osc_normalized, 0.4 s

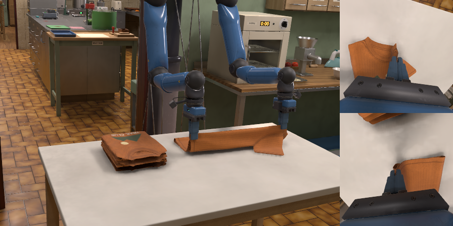R 493 -276 81, 10 -2 -99, -98 18 -11, 4. L 575 162 81, 10 -2 -99, 98 -18 10, 4. Base. Camera 1629 -1239 642, -77 57 -30, 58 81 6

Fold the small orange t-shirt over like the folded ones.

[-0.188, 0.039, 0.142, -0.018, -0.080, 0.001, 0.97, -0.189, 0.031, 0.142, -0.021, -0.079, 0.000, 0.98, 0.000, 0.000, 0.000]
